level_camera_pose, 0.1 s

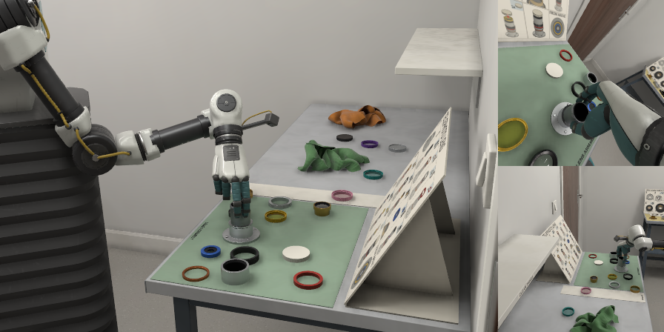R -38 533 1193, 0 100 0, 10 0 -99, 37, tips 16 20 124, 24 72 125, 6 73 125, -10 43 56, -22 42 51. Base. Camera 604, -1 34 94, 100 3 0
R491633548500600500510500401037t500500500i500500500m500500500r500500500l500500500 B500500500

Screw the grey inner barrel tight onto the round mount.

R490633548500600500512500401037t500498500i500501500m500501500r500499500
